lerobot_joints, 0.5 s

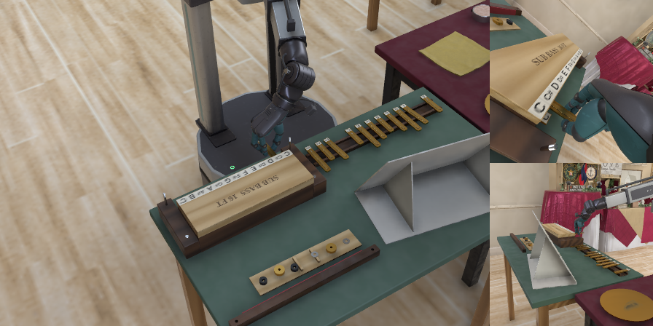R joints 21 73 115 -40 -63 85, 597 -323 73, 2 -2 -100, -1 -100 2, 16, tips 15 32 122, 23 62 123, 7 63 123, -8 29 64, -18 31 56. Torso joints 696. Base. Camera 1743 -938 1334, -64 30 -71, 48 87 -7
{"j1.pos": 21.4, "j2.pos": 72.8, "j3.pos": 114.7, "j4.pos": -40.1, "j5.pos": -62.7, "j6.pos": 85.4, "grip.pos": 17, "thumb_x.pos": 15.2, "thumb_y.pos": 31.5, "thumb_z.pos": 122.0, "index_x.pos": 23.0, "index_y.pos": 62.1, "index_z.pos": 122.8, "middle_x.pos": 6.6, "middle_y.pos": 62.9, "middle_z.pos": 122.7, "ring_x.pos": -8.1, "ring_y.pos": 28.9, "ring_z.pos": 63.9, "little_x.pos": -17.6, "little_y.pos": 31.1, "little_z.pos": 55.9, "t1.pos": 696.0, "forward.pos": 0.0, "left.pos": 0.0, "turn_left.pos": 0.0}

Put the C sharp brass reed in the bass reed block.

{"j1.pos": 21.4, "j2.pos": 72.8, "j3.pos": 114.0, "j4.pos": -40.1, "j5.pos": -62.7, "j6.pos": 85.4, "grip.pos": 27, "thumb_x.pos": 15.1, "thumb_y.pos": 27.7, "thumb_z.pos": 121.8, "index_x.pos": 23.1, "index_y.pos": 67.6, "index_z.pos": 123.1, "middle_x.pos": 6.6, "middle_y.pos": 67.0, "middle_z.pos": 122.7, "ring_x.pos": -7.9, "ring_y.pos": 28.9, "ring_z.pos": 65.0, "little_x.pos": -17.5, "little_y.pos": 31.1, "little_z.pos": 57.4, "t1.pos": 696.0, "forward.pos": -0.2, "left.pos": -0.2, "turn_left.pos": 0.0}
